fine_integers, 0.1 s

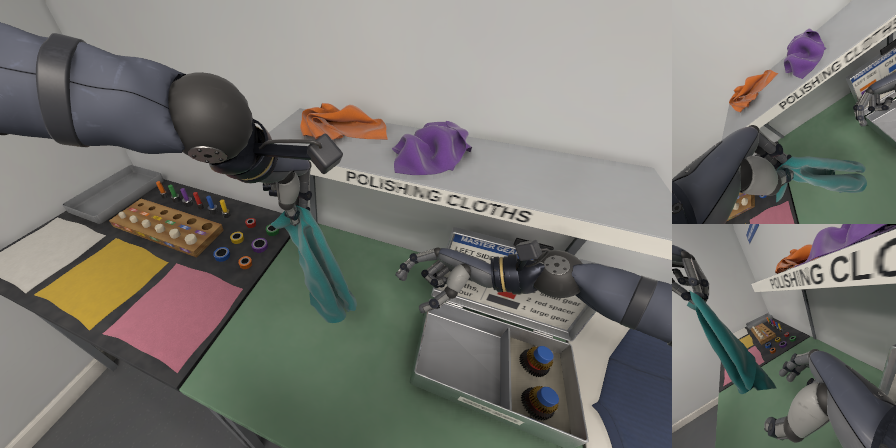R 452 -147 257, -29 77 -57, 93 36 2, 60, tips 15 9 125, 24 84 125, 6 84 125, -10 40 66, -21 39 59. L 477 63 418, 0 0 -100, -95 32 0, 0, tips 15 -43 124, 25 -49 125, 5 -49 126, -10 -43 56, -22 -42 51. Head 0 43. Camera 133 0 721, 73 0 -68, 0 -100 0
45201,-14704,25706,-12685,-18697,-6878,6009,1518,921,12468,2392,8421,12534,640,8439,12519,-1003,4000,6573,-2121,3894,5945,47702,6260,41781,18298,-25492,-7,0,1529,-4320,12405,2535,-4939,12538,545,-4864,12558,-1031,-4266,5589,-2186,-4220,5107,1,7498

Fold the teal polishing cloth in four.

45153,-14495,24574,-12727,-17623,-7809,5982,1540,869,12483,2389,8443,12539,636,8434,12524,-1028,4021,6542,-2104,3948,5941,47731,6030,41927,18787,-25131,-6,0,1874,-6980,11076,1889,-3426,11841,469,-3533,11713,-1045,-4229,5605,-2136,-4187,5118,-1,7497
